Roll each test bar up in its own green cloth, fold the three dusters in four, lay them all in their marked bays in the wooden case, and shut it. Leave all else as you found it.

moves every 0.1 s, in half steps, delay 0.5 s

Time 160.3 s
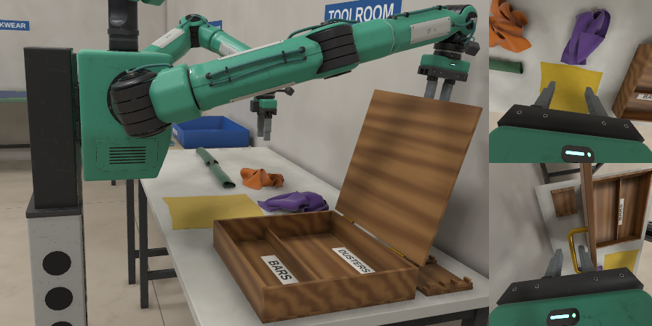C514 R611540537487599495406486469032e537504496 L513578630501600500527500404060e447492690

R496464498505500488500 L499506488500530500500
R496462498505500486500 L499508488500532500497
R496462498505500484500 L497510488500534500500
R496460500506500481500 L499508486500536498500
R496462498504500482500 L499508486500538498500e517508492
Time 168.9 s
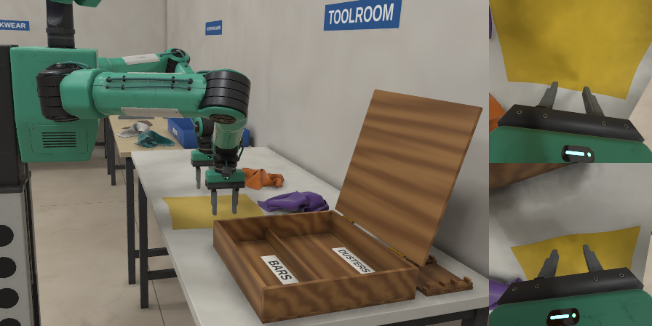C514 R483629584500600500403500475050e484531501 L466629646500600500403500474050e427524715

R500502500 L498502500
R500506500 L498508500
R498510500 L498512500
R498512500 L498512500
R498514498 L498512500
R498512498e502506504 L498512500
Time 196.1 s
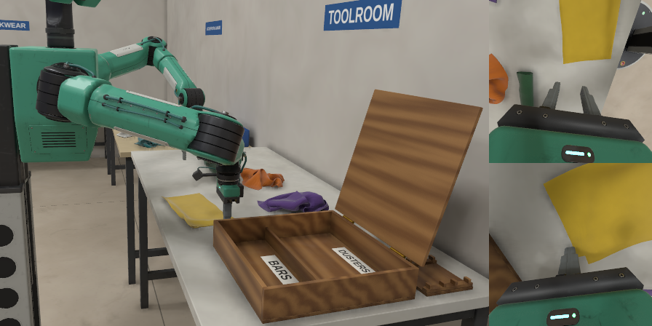C514 R485636584500600500475500597000e481552495 L451606662500600500403500475042e403512732

R463468539500496500510
R456466548500494500500
R452464552500494500510
R454466552500494500500
R456470548500494500510e513488553
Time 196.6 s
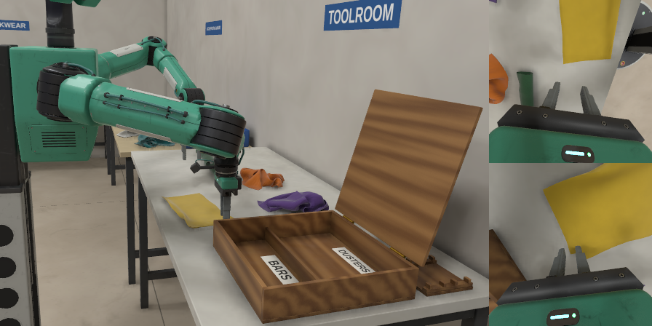C514 R483630586500600500474500596020e482548496 L451606662500600500403500475042e403512732

R461476540500494500500
R472482529
R485490515
hold
hold
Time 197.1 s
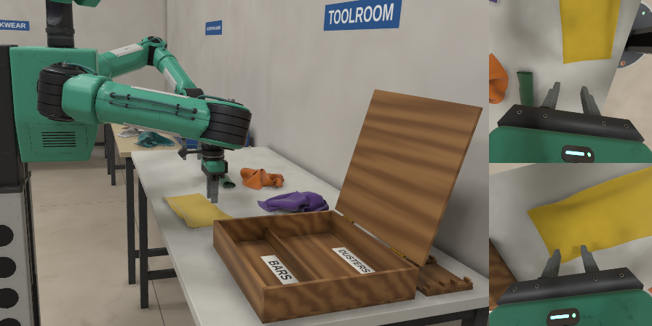C514 R472621599500600500469500595049e485547508 L451606662500600500403500475042e403512732

hold
hold
hold
R500498496
hold
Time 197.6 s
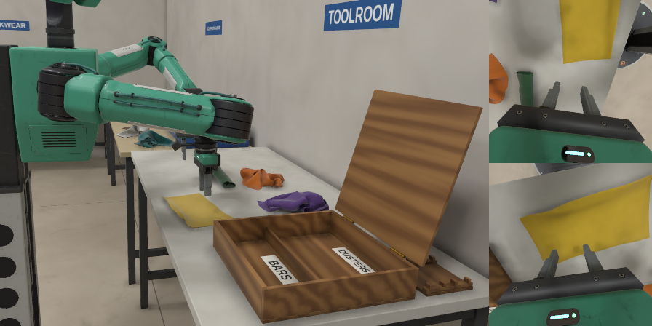C514 R467619605500600500467500594050e487545516 L451606662500600500403500475042e403512732

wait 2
R490512505500496500500
R481526514500492500500
R474538520500490500500
R470542523500490500500
R470544523500490500500
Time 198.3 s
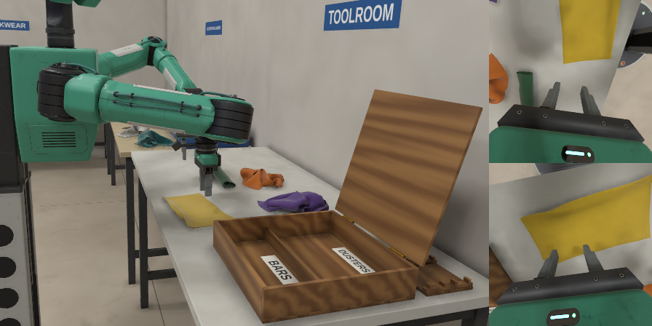C514 R467619604500600500467500594050e486545515 L451606662500600500403500475042e403512732

R472542521500490500497
R476536518500492500500
R481526514502494500500e498512522
R489514507502496500500e499504512
hold
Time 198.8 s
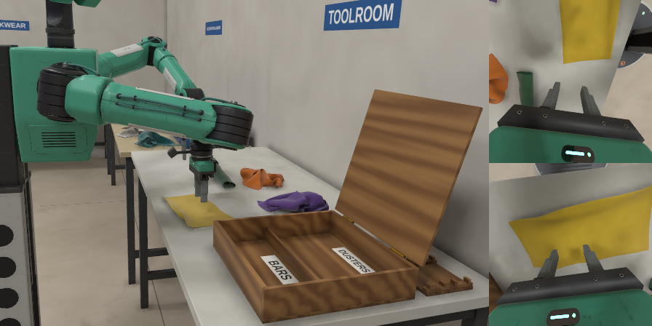C514 R462626608500600500461500592050e486550521 L451606662500600500403500475042e403512732

hold
hold
hold
hold
R498506498
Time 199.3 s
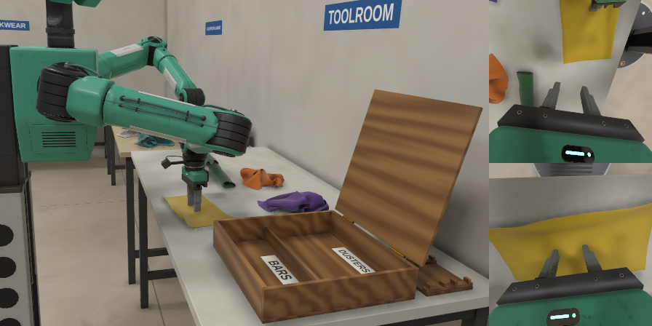C514 R457635613500600500455500589047e486555528 L451606662500600500403500475042e403512732

R498512498
R500510498
hold
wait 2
R500504498500500500496
hold
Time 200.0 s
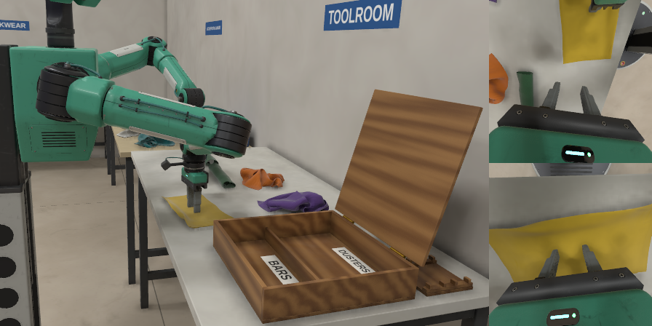C514 R457636613500600500455500589047e486556528 L451606662500600500403500475042e403512732

hold
hold
R498504498500500500493
hold
hold
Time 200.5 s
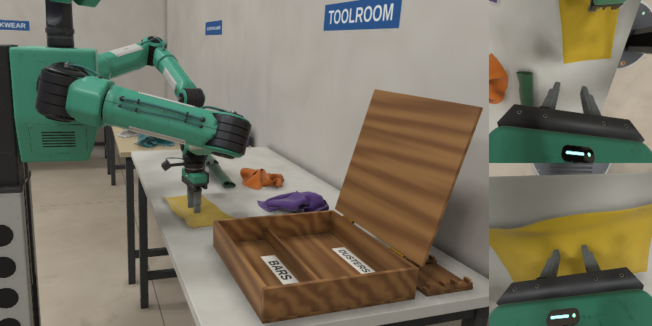C514 R457636613500600500454500589044e486556528 L451606662500600500403500475042e403512732

hold
R498504498500500500495
hold
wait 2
R498504496500500500493
hold
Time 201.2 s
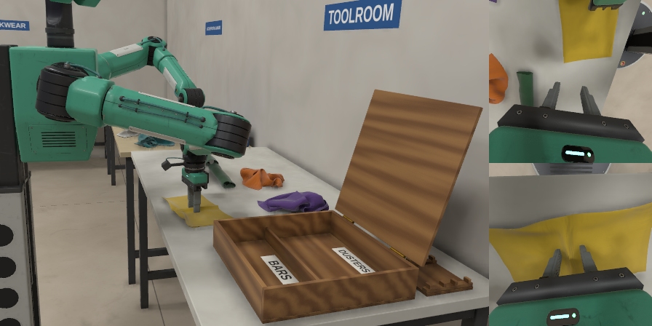C514 R457636613500600500454500589033e486556528 L451606662500600500403500475042e403512732

hold
hold
R498504496500500500495
hold
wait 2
R498504498500500500493
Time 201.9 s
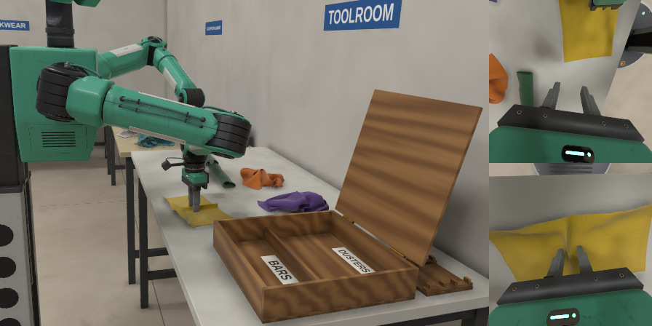C514 R457636613500600500454500589026e486556528 L451606662500600500403500475042e403512732

hold
hold
hold
R498504498500500500495
hold
hold
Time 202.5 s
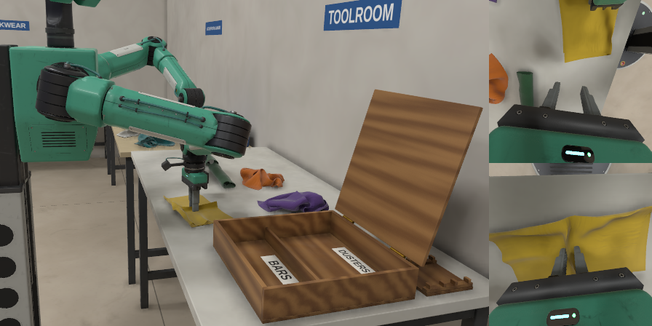C514 R457636613500600500454500589015e486556528 L451606662500600500403500475042e403512732

hold
R498504496500500500496
hold
hold
hold
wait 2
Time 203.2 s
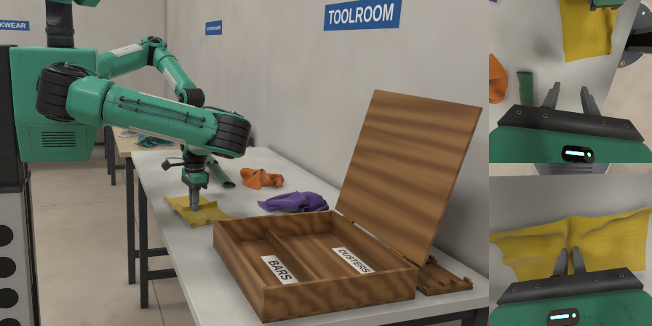C514 R457636613500600500454500589006e486556528 L451606662500600500403500475042e403512732

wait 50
R498494498
R498484498500502500500
R498472498500502500495
R498466498500502500500
R500462498500504500500
R498462498
R498460498500504500500
R498458496
R497452494500504500500e504470496
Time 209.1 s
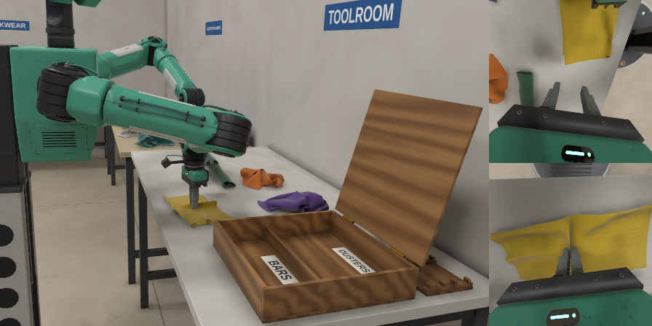C514 R457633613500600500455500589005e486555527 L451606662500600500403500475042e403512732

R497448494500506500500e504468496
R497446494500506500500e503470494
R497446492500506500500e502472496
R497444492500508500500
R497444492500508500500
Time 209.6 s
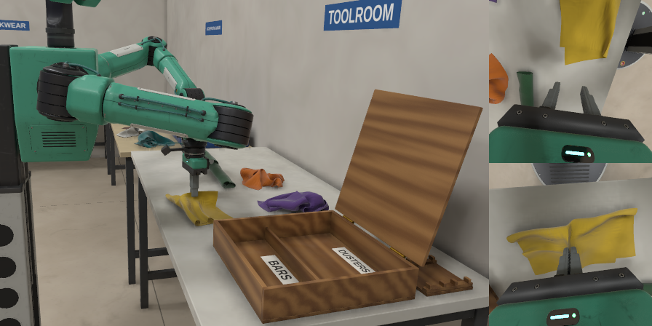C514 R457623613500600500458500591002e487550526 L451606662500600500403500475042e403512732

R497446492500506500500
R497450492500506500500
R497454492500506500500
R497460492500506500500
R497466494
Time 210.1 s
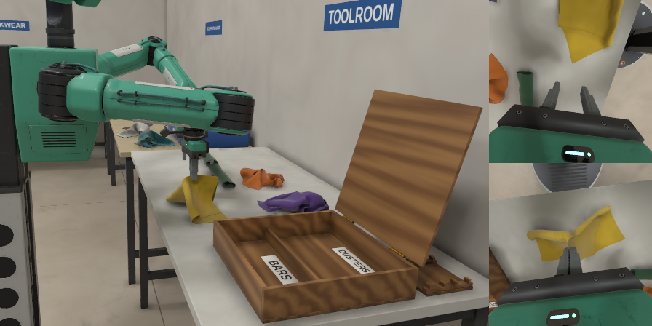C514 R457609611500600500463500593002e488541524 L451606662500600500403500475042e403512732

R498476496500502500500
R500486496500502500500
hold
R498498498
hold
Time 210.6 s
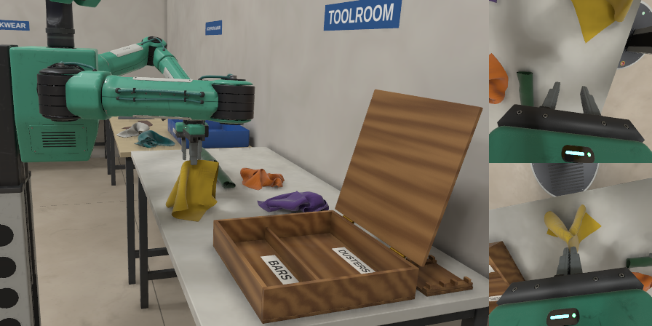C514 R457596610500600500468500595002e488535522 L451606662500600500403500475042e403512732

hold
hold
hold
hold
hold
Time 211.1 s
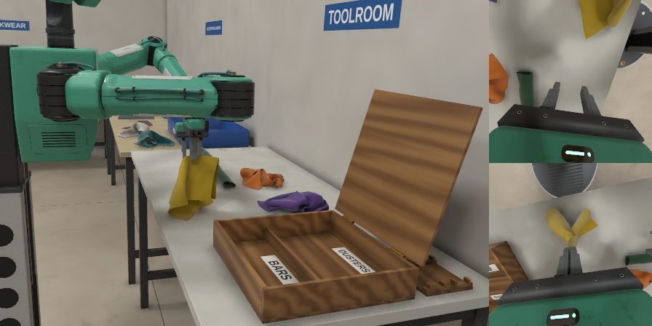C514 R457593609500600500470500595002e488533522 L451606662500600500403500475042e403512732

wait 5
R505504486504502500500 L497502490
R510512473508502501500 L496506482
R515518463510502503500e494514436 L498508474
R518522456512502503500 L498508472
R520524454512502503500 L497510470e530498479
R520526452514504505500 L497512470
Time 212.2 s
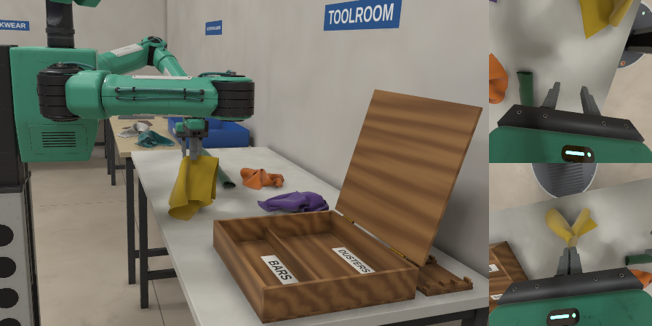C514 R457593610500600500470500595002e488533522 L451606662500600500403500475042e403512732

R522526450514504505500 L497514468500502500500
R522526452514502503500 L497518464500504500500
R518522456512502503500 L496522458500506500500
R517520460510502503500 L498524456500508500500
R513516467508502503500 L498526454500510500500
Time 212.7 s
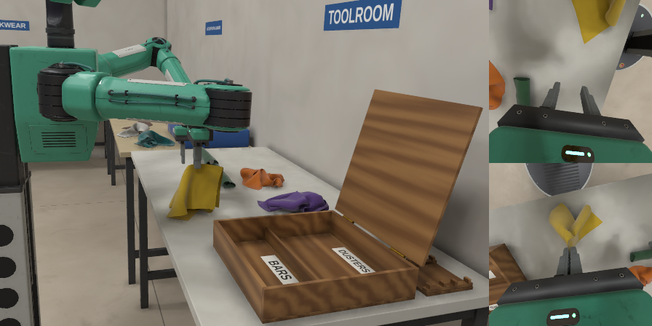C514 R461598600498600509471490595002e485537505 L450609656500600500403500475042e408513729

R510510475508502501500 L500526452500512498500
R503506488 L498528452500512498500
L498526454500512500500e541516462
L498524460500512500500e537514463
L499522464500510500500
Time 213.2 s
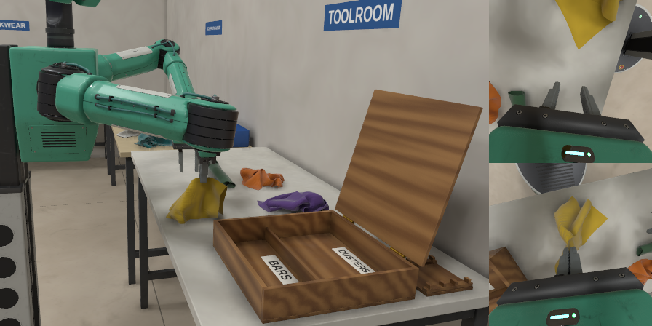C514 R467605588494597521475478594002e477544484 L450614646500600500402500479042e418515722

R498498500 L497518470500508500500
L498512478500506500500
L499506488
hold
hold
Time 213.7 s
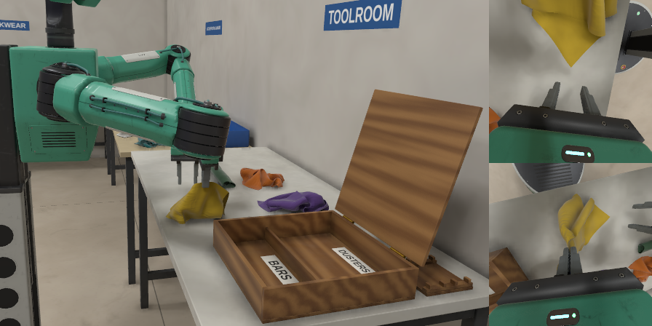C514 R468607585494597525475474593002e474545479 L450622634500600500401500490042e429520712

hold
L496498500
hold
R498498502
hold
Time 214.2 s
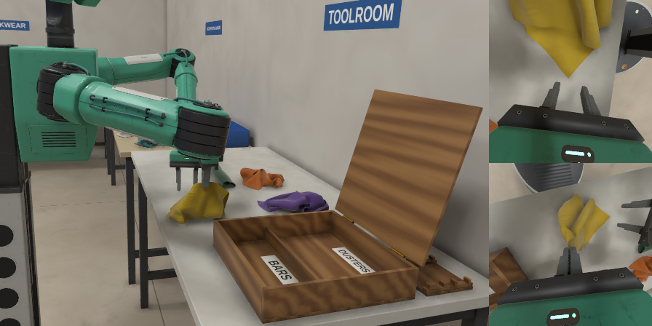C514 R468607585494597525475474593002e474545479 L451625629500600501400500494042e433523707

hold
hold
L501506494500496498500
L505516486500492498500
L506524477500488500500
R498498502 L508526473500486500500
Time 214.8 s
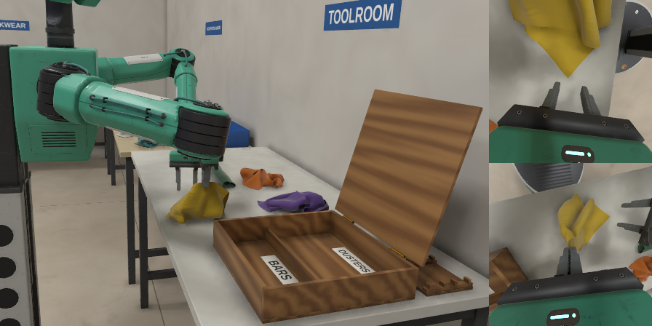C514 R468607585494597525475474593002e474545479 L450625629500600500400500494042e433523707

L508526473500484500500
L508526475500486500500
L504522480498488500500
L503516486498490498500
R496498500 L499508492
hold
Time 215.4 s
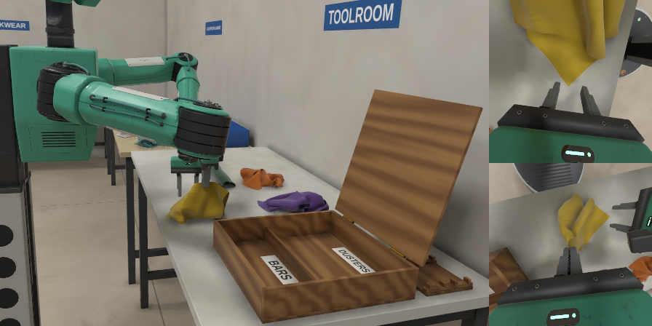C514 R468607585494597525475474593002e474545479 L452630624500600501401500486042e437527703

L498498500500500500500
R498498500
L500500502
L498508502
L498514500e503508494
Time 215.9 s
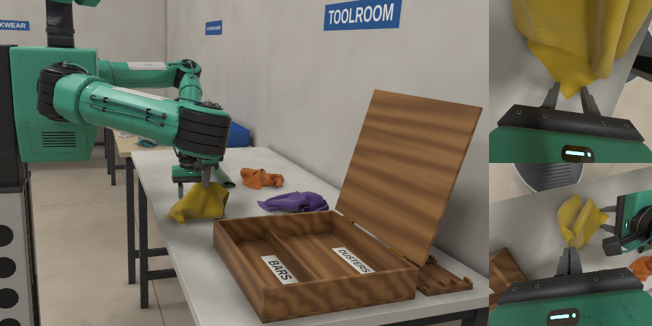C514 R468607585494597525475474593002e474545479 L454635620500600500403500476042e440532699

L498510500e503504494
hold
hold
hold
L498504502500500500495
hold
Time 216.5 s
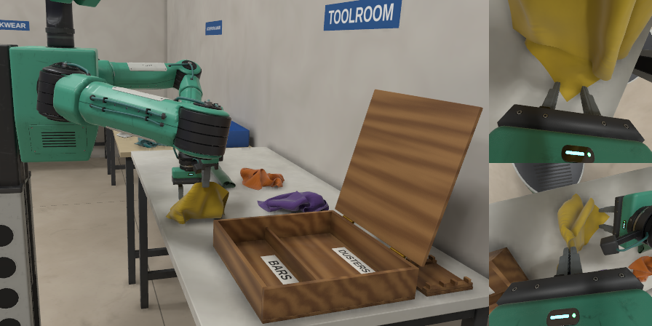C514 R468606585494597525475474593002e474545479 L454637620500600500403500476042e440533698

hold
hold
L496504502500500500495
hold
hold
hold
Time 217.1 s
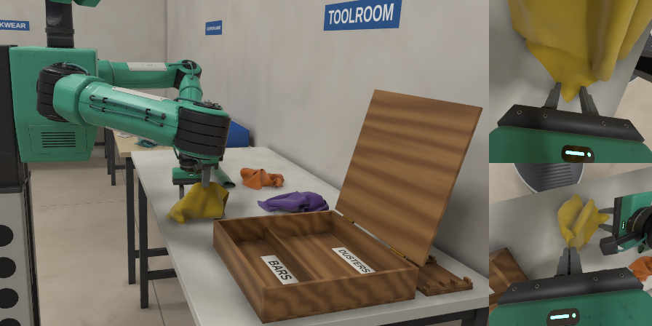C514 R468606585494597525475474593002e474545479 L454637620500600500403500476037e440533698

L496504500502500500495
hold
hold
hold
L498504502500500500496
hold
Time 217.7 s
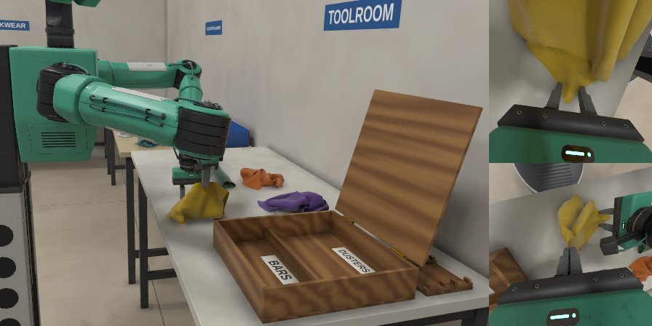C514 R468606585494597525475474593002e474545479 L454637620500600500403500476027e440533698

hold
hold
L496504502500500500494
hold
hold
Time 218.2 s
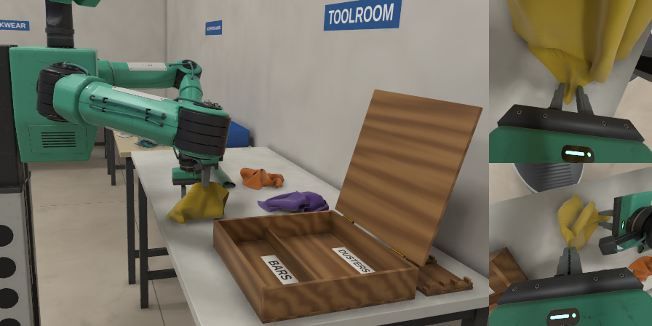C514 R468606585494597525475474593002e474545479 L454637619500600500403500476023e440533698

hold
L496504502500500500496
hold
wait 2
L498504502500500500495
hold
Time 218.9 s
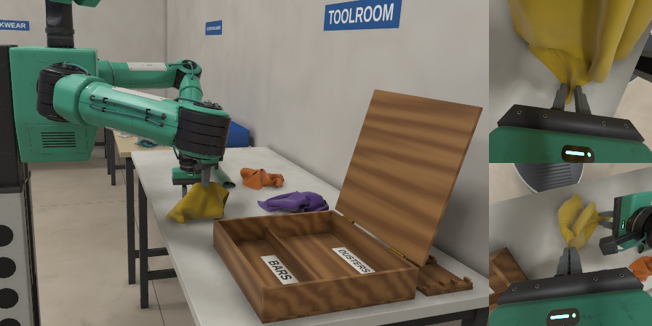C514 R468606585494597525475474593002e474545479 L454637619500600500403500476014e440533698

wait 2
L496504502502500500497
hold
L496504502500500500504
L496504502500500500495
hold
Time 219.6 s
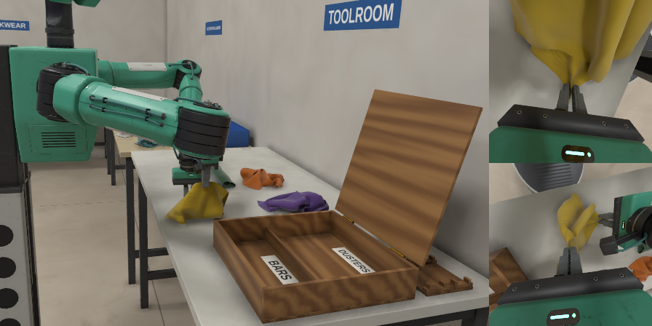C514 R468606585494597525475474593002e474545479 L454637619500600500403500476008e440533698

hold
hold
R500486504498500500500 L497486510
R501474508496500498500 L498466518
R501464510492500499500 L498448524
